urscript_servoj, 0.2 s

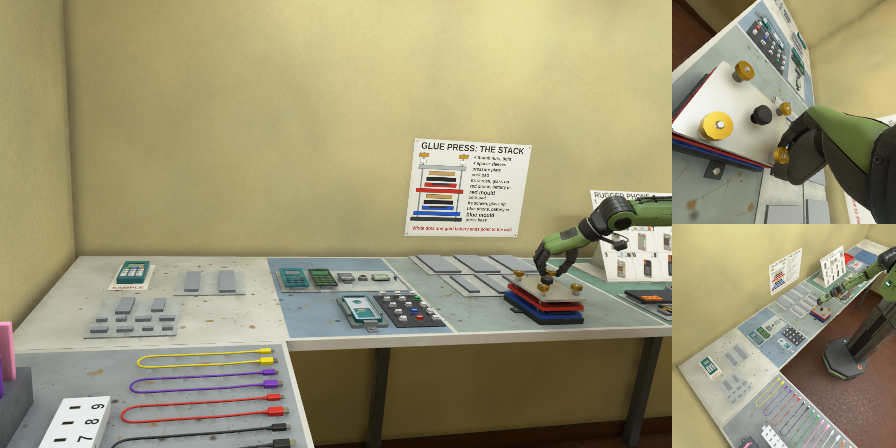R joints -29 33 117 -49 8, 347 -344 88, 8 -40 -91, 98 19 0, 19, tips 16 30 124, 21 66 125, 4 62 125, -12 60 122. Torso joints 825. Base. Camera 533 1052 478, 28 -93 -23, -95 -30 7
servoj([-0.5090, 0.5795, 2.0469, -0.8613, 0.1323])
rq_move(204)
set_thumb([0.016, 0.030, 0.124])
set_index([0.021, 0.066, 0.125])
set_middle([0.004, 0.062, 0.125])
set_ring([-0.012, 0.060, 0.122])
set_torso([0.825])
set_base([0.000, 0.000, 0.0000])

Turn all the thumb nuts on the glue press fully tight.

servoj([-0.4994, 0.5732, 2.0509, -0.8891, 0.1804])
rq_move(245)
set_thumb([0.019, 0.059, 0.112])
set_index([0.020, 0.047, 0.118])
set_middle([0.004, 0.053, 0.121])
set_ring([-0.012, 0.059, 0.122])
set_base([0.000, 0.000, 0.0005])
